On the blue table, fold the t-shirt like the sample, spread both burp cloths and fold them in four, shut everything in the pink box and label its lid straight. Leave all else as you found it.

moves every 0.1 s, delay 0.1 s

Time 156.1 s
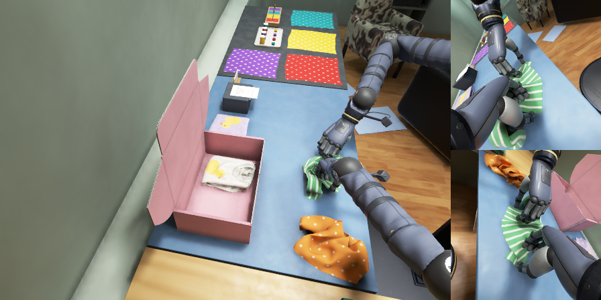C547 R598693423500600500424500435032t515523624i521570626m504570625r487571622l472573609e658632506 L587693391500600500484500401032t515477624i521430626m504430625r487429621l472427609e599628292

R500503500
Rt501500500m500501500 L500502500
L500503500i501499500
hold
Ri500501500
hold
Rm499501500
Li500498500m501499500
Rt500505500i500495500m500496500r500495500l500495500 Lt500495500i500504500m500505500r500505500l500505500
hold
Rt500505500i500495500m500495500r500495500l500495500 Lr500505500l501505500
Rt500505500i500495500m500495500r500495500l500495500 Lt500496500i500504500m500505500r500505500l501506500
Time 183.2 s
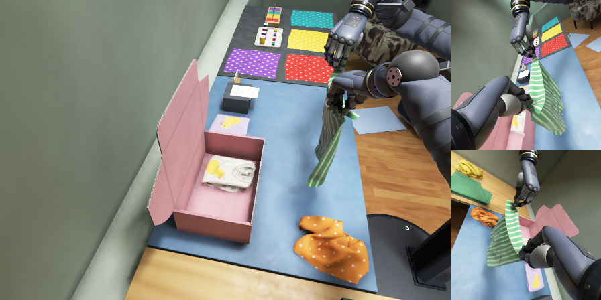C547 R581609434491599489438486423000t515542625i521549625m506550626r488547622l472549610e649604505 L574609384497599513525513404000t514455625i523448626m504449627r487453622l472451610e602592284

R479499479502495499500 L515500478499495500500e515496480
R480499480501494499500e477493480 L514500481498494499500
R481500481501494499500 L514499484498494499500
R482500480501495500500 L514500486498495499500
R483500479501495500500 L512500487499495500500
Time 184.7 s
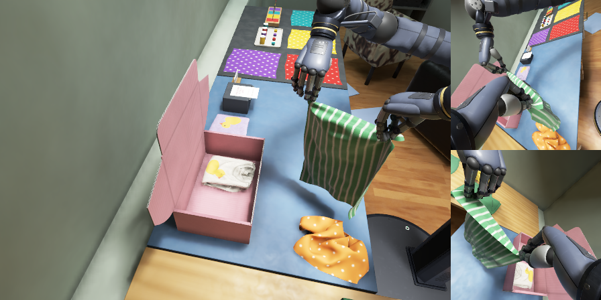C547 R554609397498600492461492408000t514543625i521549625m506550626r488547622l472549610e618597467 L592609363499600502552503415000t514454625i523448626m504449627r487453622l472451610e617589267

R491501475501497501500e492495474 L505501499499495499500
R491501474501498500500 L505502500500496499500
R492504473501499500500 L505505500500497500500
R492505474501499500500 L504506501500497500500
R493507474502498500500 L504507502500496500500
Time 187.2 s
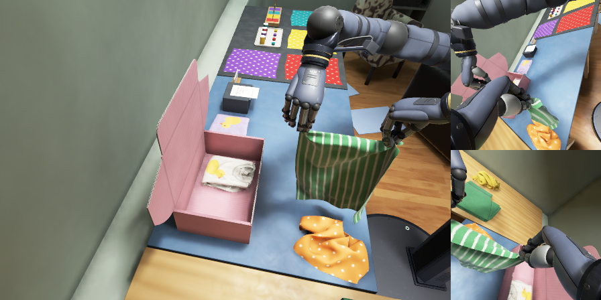C547 R546613373498600495466494406000t515543625i521549625m506550626r488547622l472549610e613592442 L596613363500600500562500422000t514454625i523448626m504449627r487453622l472451610e617588267

hold
hold
hold
hold
hold
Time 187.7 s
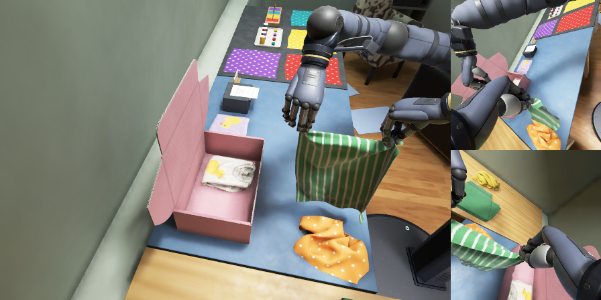C547 R546613373498600495466494406000t515543625i521549625m506550626r488547622l472549610e613592442 L596613363500600500562500422000t514454625i523448626m504449627r487453622l472451610e617588267

hold
hold
hold
hold
hold
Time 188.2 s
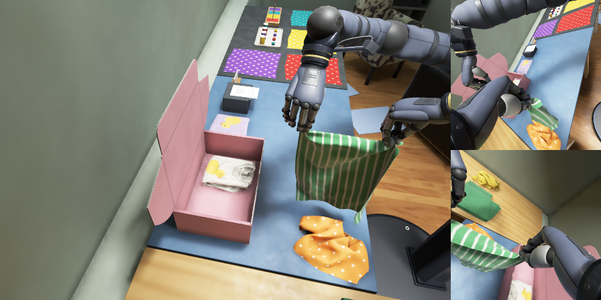C547 R546613373498600495466494406000t515543625i521549625m506550626r488547622l472549610e613592442 L596613363500600500562500422000t514454625i523448626m504449627r487453622l472451610e617588267

hold
hold
hold
hold
hold
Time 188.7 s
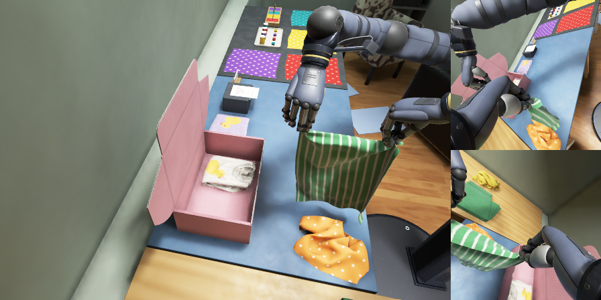C547 R546613373498600495466494406000t515543625i521549625m506550626r488547622l472549610e613592442 L596613363500600500562500422000t514454625i523448626m504449627r487453622l472451610e617588267

hold
hold
hold
hold
hold
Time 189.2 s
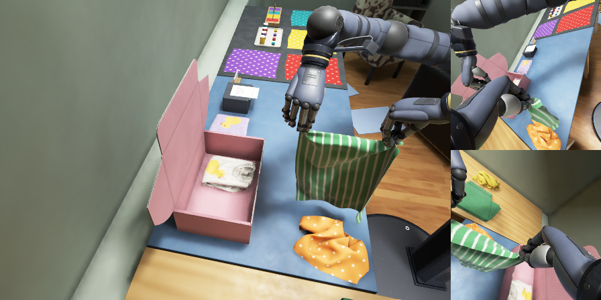C547 R546613373498600495466494406000t515543625i521549625m506550626r488547622l472549610e613592442 L596613363500600500562500422000t514454625i523448626m504449627r487453622l472451610e617588267

hold
hold
R501511505502499500500e500500506 L502511505
R502521510504499499500e500503510 L503521509
R502525513504500499500e500508514 L503525513
R503523515503499499500e500511515 L503523515
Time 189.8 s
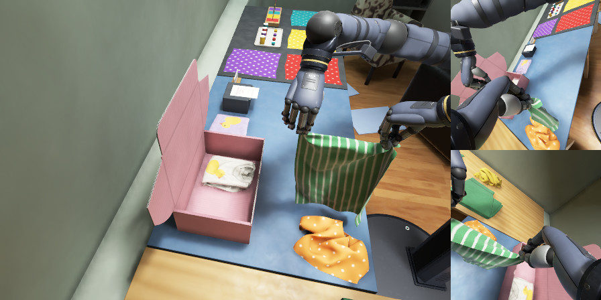C547 R546617375499600498467497406000t515543625i522549625m506550626r488547622l472549610e613593444 L597617365500600500562500422000t514454625i523448626m504449627r487453622l472451610e616589268

R504521518e500512519 L504521517500499500500
R504519519e502512521 L504519519
R504518521500499500500e503511522 L505518521500499500500
R505517523 L505517522500499500500
R505516523500498500500 L505516523500498500500
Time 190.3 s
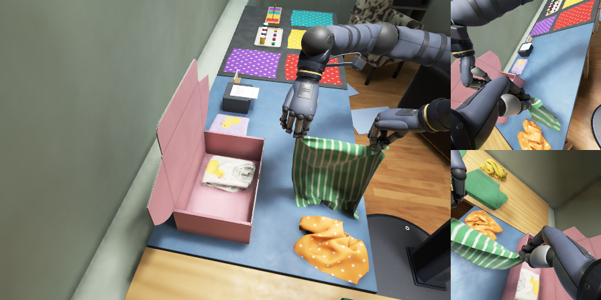C547 R548629385500600501468500405000t515543625i522549625m506550626r488547622l472549610e614599455 L599629375500600500563500423000t514454625i523448626m504449627r487453622l472451610e609590275

R505517523 L505517524
R504517523 L505517523500499500500e486498526
R504517523500499500500 L505517522500499500500e487500526
R505517522 L505517522t506461478
R505517521 L505518522500498500500
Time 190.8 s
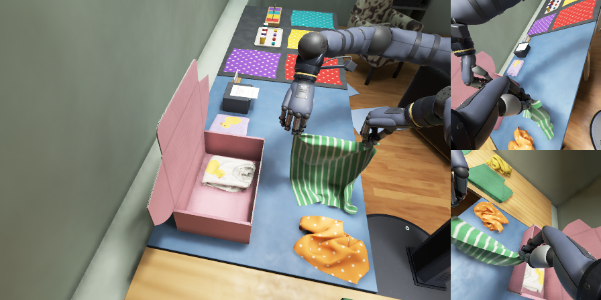C547 R551638398500600500470500405000t515543625i522549625m506550626r488547622l472549610e617606467 L601638387500600500565500424000t514454625i523448626m504449627r487453622l472451610e600590289

R504518521500499500500 L505518521
R504518522 L505517521
R504518522 L505518521500499500500
R505517521 L505518521500498500500
R505518521500499500500 L504518521
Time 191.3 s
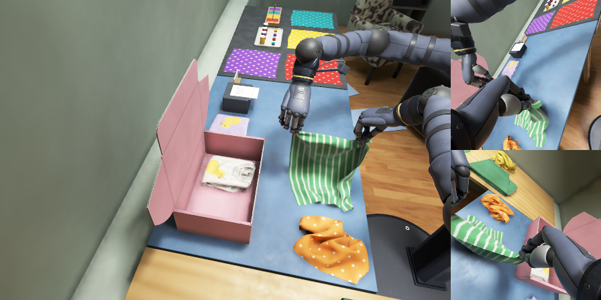C547 R553648409499600500471500404000t515543625i522549625m506550626r488547622l472549610e622613476 L603648399500600499567499426000t514454625i523447626m504449627r487453622l472451610e593594304

R504518521 L505518521501498500500e494508526
R504518521 L505518521
R504518521 L505518521500499501500
R504518521 L505518521500499501500
R504518521 L504518521500498500500
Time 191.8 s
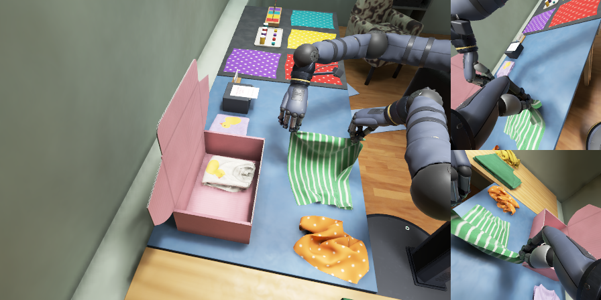C547 R555658421499600500472500404000t515543625i522549625m506550626r488547622l472549610e627619483 L606658411500600500569500428000t514454625i523447626m504449627r487453622l472451610e590599319

R504518521 L504519520
R504519521 L505519520500498500500
R505519520 L505518520
R505519520 L504518521501499500500e502510523
R504518521 L505519521501499500500
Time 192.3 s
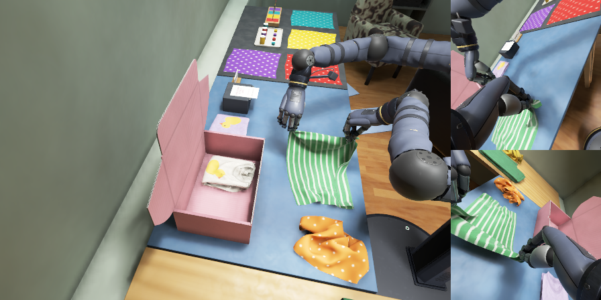C547 R558668432500600500472500404000t515543625i522549625m506550626r488547622l472549610e633624489 L608668422500600499571499430000t514454625i523447626m504449627r487453622l472451610e590606333

R504518521 L505518520500498500500
R504518521e508505507 L505518520500498500500
R504517521e506504506 L504518521
R504517521e507505505 L505518522500498501500e506521522
R505518522 L505517522e509529520
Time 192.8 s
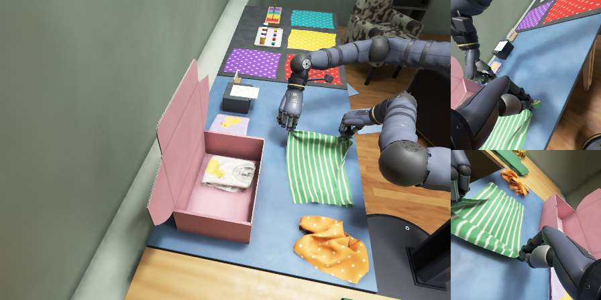C547 R560678444500600500472500404000t515543625i522549625m506550626r488547622l472549610e638628493 L610678434501600500573499432000t514454625i523447626m504449627r487453622l472451610e592613345

R505518522 L505517521501498500500e510532516
R504518521 L504518520e512533515
R504519520 L504519520e513531514
R504518518 L504518518e514528514
R502511511 L503511511e509517508
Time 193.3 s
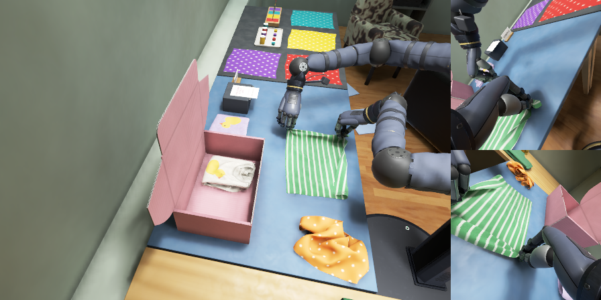C547 R562688456500600500472500404000t515543625i522549625m506550626r488547622l472549610e642631496 L612688445500600500575500434000t514454625i523447626m504449627r487453622l472451610e598629355

Le503506502
L500501499
R500501500
hold
hold
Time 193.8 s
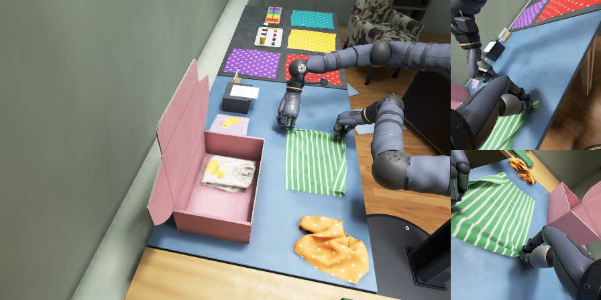C547 R563691458499600500472500404000t515543625i522549625m506550626r488547622l472549610e643632496 L613691448500600500575500434000t514454625i523447626m504449627r487453622l472451610e600634357

R500501500500500499500t506538478i497479489 L500502499t506462479i495526488e501505499
Rt504526486i498489494m499495496r499506501l499505500 Lt504475487i496516492m501507494r500494501l499495500e503509499
R499502500t502502496i500507500m498509499r499513501l498516501 L499502500t502501497i498498498m500493497r499486501l499488501
R499502501t501484500i501516501m499514500r499520500l499523500 L499503500t502519500i500486500m501484498r500484500l499482500e503509499
R499502501t501479501i500518500m500514500r500517500l501515500 L500503500t504523500i503486499r500483500l500485500e504513498
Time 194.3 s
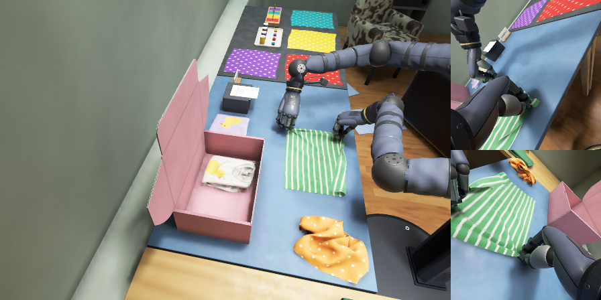C547 R563691458500600500472500404000t514544623i521552625m504553625r487553622l471555610e643632496 L613691448500600500575500434000t512454624i518445626m503445627r487447622l471446610e601636357

R499501501t500480502i499515499m500513500r501510499l502506499 Lt502521501i501486499m501488500r501489499l501492499e504512498
R499501500t500492500i499506499m500506500l501501499 L500501499t500509500i500495499m500495500l501494499
R500501500t500499500i500501500 L499501500t500502500i500499500e504509499
R500501500l500501500 Lt500499500e505511499
R500501501 L500501500
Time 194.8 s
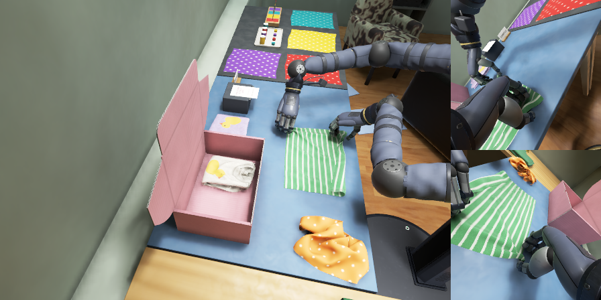C547 R562692459500600500472500404031t515524624i521570625m504569625r488569621l472571609e642633495 L613692449500600500575500434032t515477624i521430625m504430625r488430621l472429609e603641356

R500501500i500499500 L500501500e503505500
hold
hold
hold
R500484501 L501484501
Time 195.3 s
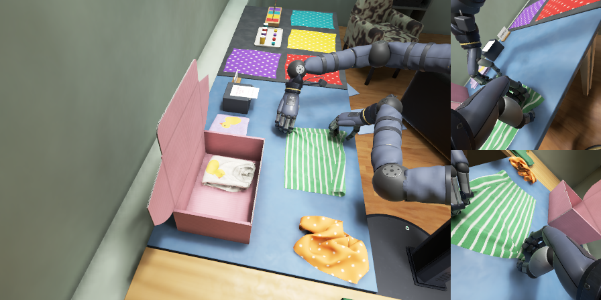C547 R562692459500600500472500404029t515524624i521569625m504569625r488569621l472571609e642633495 L613693449500600500575500434031t515476624i521431625m504430625r488430621l472428609e604644355

R500469502500500501500 L502469502
R500470502 L502468501500499500500
R501482502 L501477498499498500500
R500491501 L497482490500497500500
R500495500 L493485482500497500500
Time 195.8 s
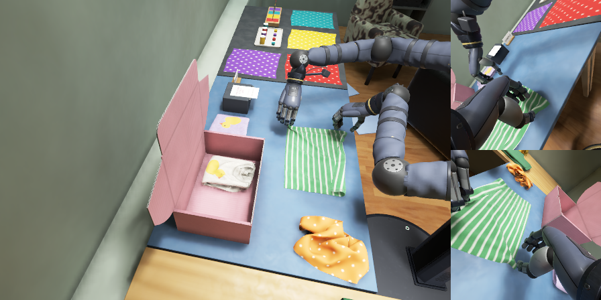C547 R562682460499600500472500404029t515524624i521569625m504569625r488569621l472571609e643629497 L614681449500600500576500435031t515476624i521431625m504430625r488430621l472428609e603639357

R500496499 L490488473500496500500e489494479
R501496500 L488489467500496500500e488494474
R501497500 L486491463500496500500e488496468
L485493462499496500500
R500499500 L485495463499496500500
